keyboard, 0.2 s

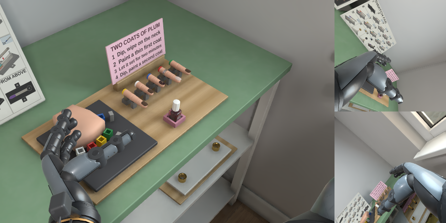R 488 505 621, -100 0 7, 7 -6 100, 96, tips 17 -13 122, 29 106 124, 6 107 125, -18 107 121. L -73 435 406, 46 -15 87, 83 -28 -49, 96, tips 17 13 122, 29 -106 124, 6 -107 125, -18 -107 121. Base. Camera 702, 6 69 72, 100 -8 0

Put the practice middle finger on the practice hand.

-
